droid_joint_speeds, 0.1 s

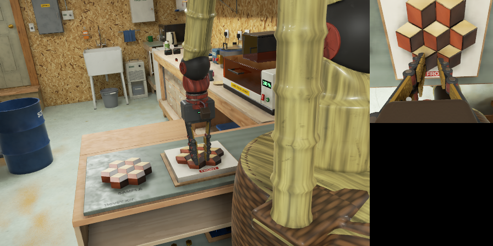R joints 4 17 43 102 0 17 14, 483 -31 67, 0 0 -100, -31 -95 0, 25. Torso joints 389. Base. Camera -221 449 499, 80 -49 -35, -55 -83 -7

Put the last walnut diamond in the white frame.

[0.00, 0.00, 0.00, 0.00, 0.00, 0.00, 0.00, 0.70, 0.000, 0.000, 0.000, 0.00]
